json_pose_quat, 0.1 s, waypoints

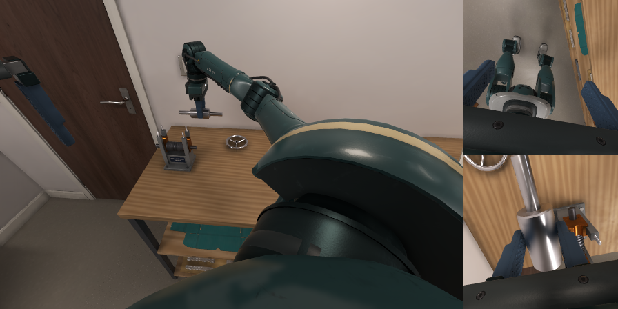R 551 -518 230, 0 1 -100, -52 85 0, 39. L 352 -33 444, 0 0 -100, 0 -100 0, 110. Base. Head -54 41. Camera 79 -70 570, 44 -61 -66, -81 -58 0
{"right": {"position": [0.551, -0.518, 0.230], "rotation": [0.002, -0.271, 0.963, 0.003], "gripper": 0.039}, "left": {"position": [0.352, -0.033, 0.444], "rotation": [0.000, -1.000, 0.000, 0.000], "gripper": 0.110}, "base": [0.000, 0.000, 0.000], "head": [-0.947, 0.722]}

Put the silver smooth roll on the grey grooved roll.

{"right": {"position": [0.549, -0.518, 0.234], "rotation": [0.002, -0.276, 0.961, 0.000], "gripper": 0.024}, "left": {"position": [0.351, -0.032, 0.444]}, "base": [0.024, 0.047, 0.002], "head": [-0.935, 0.713]}
